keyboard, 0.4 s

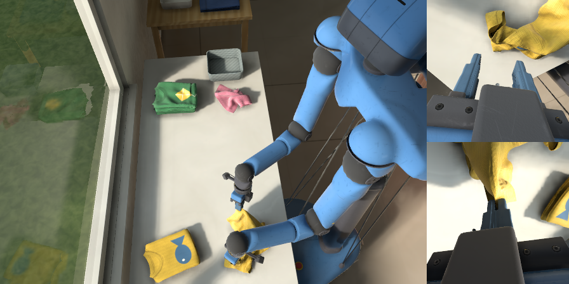R 40 1514 694, -9 98 -19, -53 -21 -82, 3. L 21 1463 470, 0 99 15, 61 -11 79, 50. Base. Camera 1676, -4 83 56, 100 5 0

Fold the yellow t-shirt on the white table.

R> x3
